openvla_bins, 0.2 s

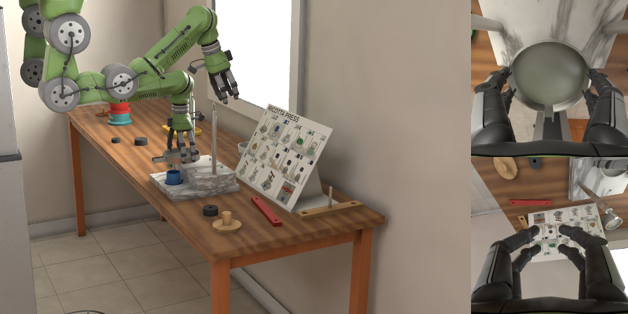R -25 -192 1979, 30 85 42, -33 -32 89, 29, tips 18 -23 146, 18 22 147, -18 22 146, -18 -23 147. L -192 -13 2229, -1 95 30, 44 27 -86, 120, tips 19 68 148, 18 -68 147, -18 -68 147, -18 67 147. Base. Camera 1540, 0 -95 -30

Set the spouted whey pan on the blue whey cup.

128 128 128 128 128 128 59 128 128 128 128 128 128 128 128 128 128 128 128 148 129 138 128 128 128 212 128 128 128 128 128 128 128 128 128 128 128 128 128 128 128
